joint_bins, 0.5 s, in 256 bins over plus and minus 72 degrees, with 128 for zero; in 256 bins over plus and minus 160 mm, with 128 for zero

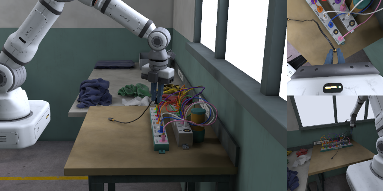R joints 10 32 91 9 59 -72, 623 -69 1064, -1 14 -99, 84 -53 -9, 13. Torso joints 569. Camera 532 -1305 1420, 3 96 -27, 100 -3 0

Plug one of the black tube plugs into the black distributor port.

133 154 102 173 127 79 0 128
